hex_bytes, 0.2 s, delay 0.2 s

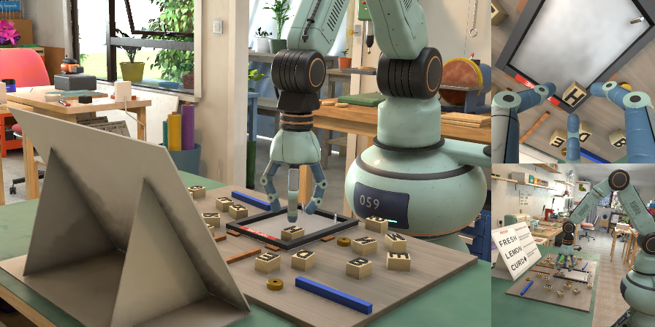R 93 339 1077, -1 100 0, 81 0 -58, 53, tips 0 -35 147, 30 17 146, -30 17 146. Base. Camera 412, 0 23 97, 100 -2 0

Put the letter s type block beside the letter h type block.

985A177C17F780936F9FD800800800800800800800800800800800800
